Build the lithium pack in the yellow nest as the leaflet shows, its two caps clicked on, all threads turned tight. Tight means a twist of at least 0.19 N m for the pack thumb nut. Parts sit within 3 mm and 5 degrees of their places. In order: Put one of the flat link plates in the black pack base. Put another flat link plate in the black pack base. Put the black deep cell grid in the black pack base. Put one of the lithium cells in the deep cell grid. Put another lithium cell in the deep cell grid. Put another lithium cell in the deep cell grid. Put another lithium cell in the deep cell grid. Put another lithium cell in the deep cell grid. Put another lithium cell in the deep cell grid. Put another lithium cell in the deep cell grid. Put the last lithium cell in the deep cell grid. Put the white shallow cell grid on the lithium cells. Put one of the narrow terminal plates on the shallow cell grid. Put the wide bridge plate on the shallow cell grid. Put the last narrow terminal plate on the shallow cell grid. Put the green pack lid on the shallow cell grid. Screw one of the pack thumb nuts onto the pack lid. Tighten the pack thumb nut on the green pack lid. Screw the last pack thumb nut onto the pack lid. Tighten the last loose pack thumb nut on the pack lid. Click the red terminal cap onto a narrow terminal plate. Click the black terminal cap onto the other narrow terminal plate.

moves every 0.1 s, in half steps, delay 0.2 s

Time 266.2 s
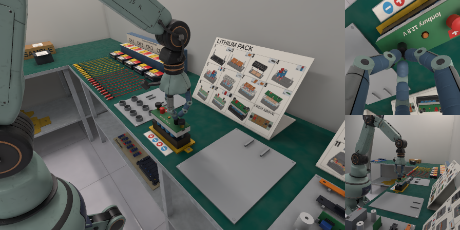C534 R498591387501600500540499592004t500491647i509506647m491505647e434481351

Rt500504498i496497498m505497498
Rt500505497i494497497m506496497
Ri495497497
Rt500506497i494496496m507496496
hold
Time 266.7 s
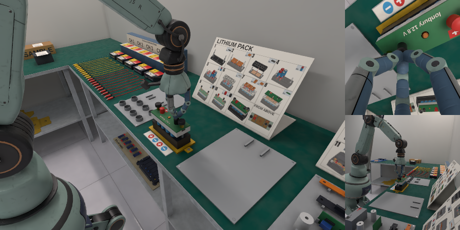C534 R498591387501600500540499592000t500494648i507504647m494504648e434481351

hold
R500508500i494496497
R498516499
R500518500
R500520500t500509496i491494495m510494494
R500526500
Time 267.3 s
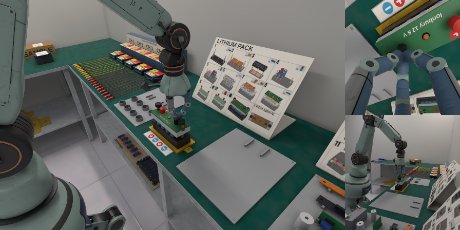C534 R498592387501600500540499592000t500494647i507504647m494504648e434481351

R500532500
hold
R500532500499500502500
hold
hold
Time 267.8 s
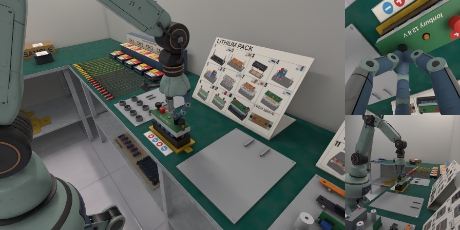C534 R498592386501600500540499592000t500494647i506504647m494505648e434482351

R500522500
R500512500
R500502500
R500492500
hold
R500496500t500508496i491494495
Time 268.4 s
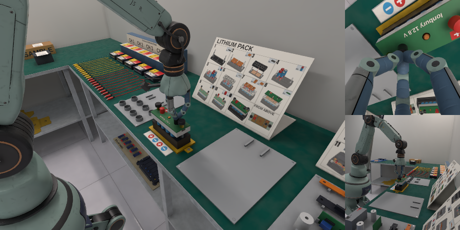C534 R498592386501600500540500592000t500494647i506504647m494504648e434481351

Ri490493494m511493494
Rt500509495i489493493m512492493
hold
Rt500504496i493496495m507495494
Rt500494499i503501498m496501498
Rt500486499i511506499m489506499
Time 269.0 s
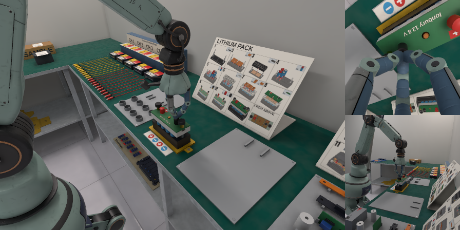C534 R498591386501600500540500592000t500494647i506504647m494504647e434481351

Rt500486500i512507500m488507500
hold
hold
hold
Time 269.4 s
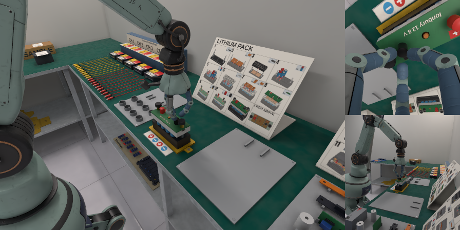C534 R498591386501600500540500592024t500479647i517510646m483510646e434481351

hold
hold
R500510500
R500520500
R499524502
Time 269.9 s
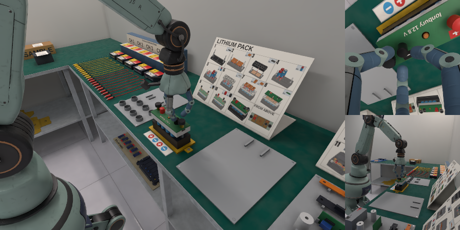C534 R498592386501600500540500592028t500478647i519511646m481511647e434481351

R499522502
R500514500
hold
hold
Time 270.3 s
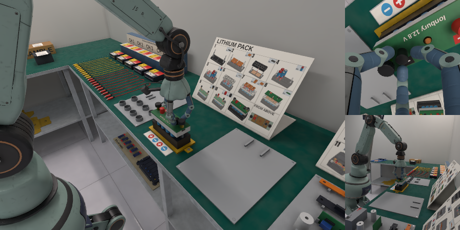C534 R498596387501600500540500592028t500478647i519511646m481511647e436482352

R500500500t500505500i496498500m504498500
hold
Rt500505500i496498500m504498500
Rt500505500i496498500m505497500
Rt500501500i496498500
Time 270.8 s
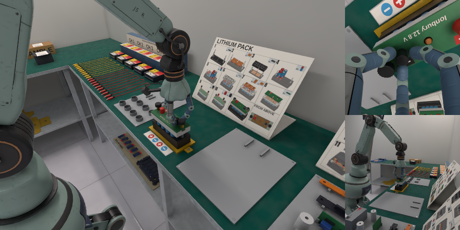C534 R498596387501600500540500592020t500483647i516509646m484509647e436482352

Ri496497500m505497500
Rt500504498i497498498m503498498
Rt500509496i493496495m508495495
Rt500513495i488493493m513493492
Rt500512495i487493493m514492492
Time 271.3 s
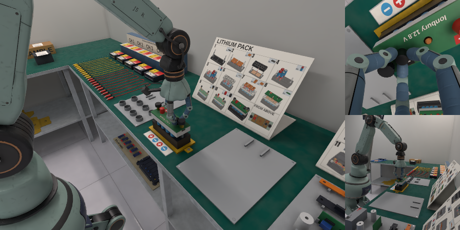C534 R498596387501600500540500592015t500484647i513508647m487507647e436482352

Rm513492492
Ri488492493
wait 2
Rt500509496i491494495m510493495
R500496500t500507496i493495496m508494495
R500492500t500506497i494496497m506495496
R500490500i495496497
Rt500506498i496497498m505496497
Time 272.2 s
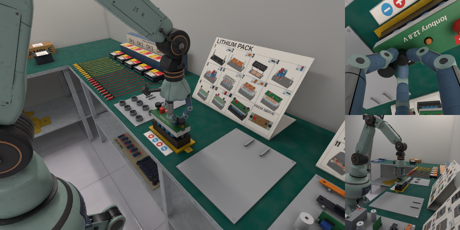C534 R498596386501600500540500592014t500485647i513508646m487507647e436482352

Rt500505498m505496497
Rm504496498
Ri496497498
Rt500504498i497498498m503497498
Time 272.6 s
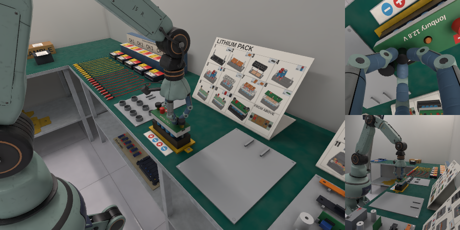C534 R498595386501600500540500592015t500484647i513508647m487507647e436482352

Rt500501499i499499499m501499499
Rt500499500i501501500m499501500
Rt500497500i503502500m497502500
Rt500496500i503502500m497502500
R500500500t500497500i502501500
Rt500499500
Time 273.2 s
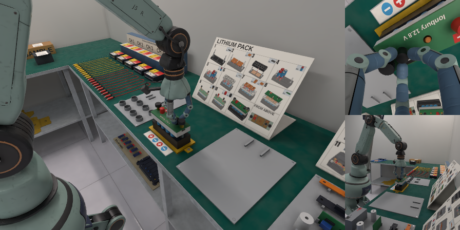C534 R498595386501600500540500592020t500482647i515509647m485508647e435482352

hold
Rt500501499
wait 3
R500482500
R500462500
R496442495
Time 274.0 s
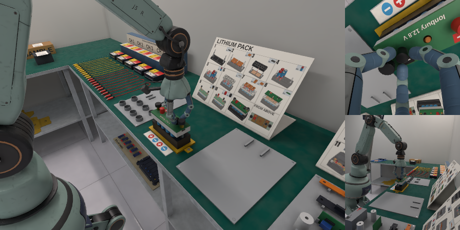C534 R498595386501600500540500592023t500480646i517510647m483509647e435482352

R490432489
R480432475
R469442463t500494500i505503500m495503500
R462450456t500486500i512507500m488507500
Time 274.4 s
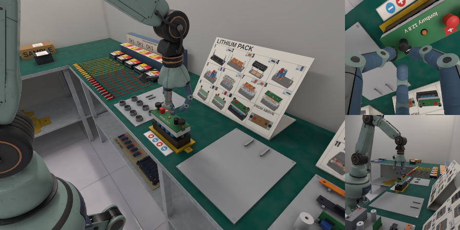C534 R496581385501600500540499592023t500480646i517510647m483509647e427478347

R459456454t500488500
R468466462
R477476473
R490488486
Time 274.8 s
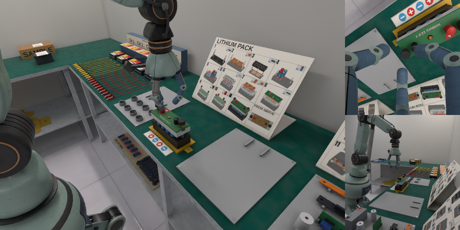C534 R488571375501600501540499592047t500468647i527516647m473515647e414474340

R496498495
hold
hold
hold
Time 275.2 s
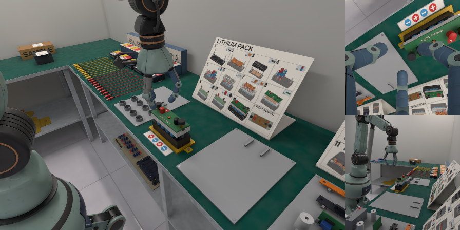C534 R486569372501600500540499592050t500467646i529517647m471516647e412474339

hold
hold
hold
hold
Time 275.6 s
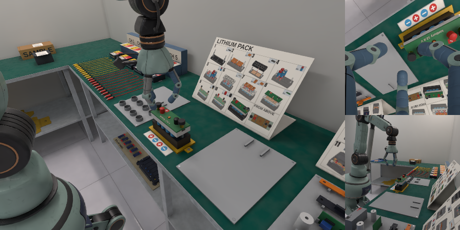C534 R486569372501600500540500592050t500467646i529517647m471516647e412474339

hold
hold
hold
hold
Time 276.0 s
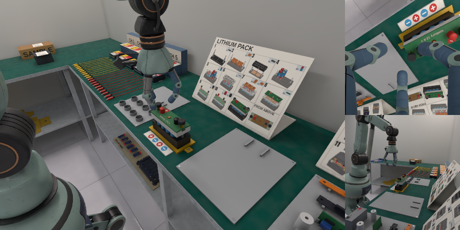C534 R486569372501600500540500592050t500467646i529517647m471516647e412474339

done
